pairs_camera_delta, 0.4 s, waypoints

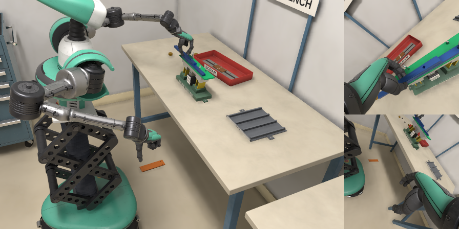R -100 145 1231, -2 81 58, 44 -51 74, 66, tips 15 6 124, 24 87 126, 6 87 126, -10 40 66, -21 39 60. L 71 -328 1706, -3 80 59, -91 22 -35, 13, tips 15 -30 124, 24 -58 125, 7 -58 125, -10 -43 56, -22 -42 51. Base. Camera 1750, 2 -81 -58

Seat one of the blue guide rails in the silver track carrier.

R: position x=+0 y=+0 z=+1 grip=+1 thumb thumb_x=+0 thumb_y=-1 thumb_z=+0 index index_x=+0 index_y=+0 index_z=+0 middle middle_x=+0 middle_y=+0 middle_z=+0 ring ring_x=+0 ring_y=+0 ring_z=-1 little little_x=+0 little_y=+0 little_z=+0 | L: position x=+0 y=-1 z=+0 rotation rx=+0.0 ry=-0.1 rz=+0.1 grip=-12 thumb thumb_x=+2 thumb_y=-17 thumb_z=-6 index index_x=-2 index_y=+7 index_z=-2 middle middle_x=-1 middle_y=+8 middle_z=-3 ring ring_x=+0 ring_y=+0 ring_z=+0 little little_x=+0 little_y=+0 little_z=+0 | base forward=+1 left=+0 turn_left=+0.0
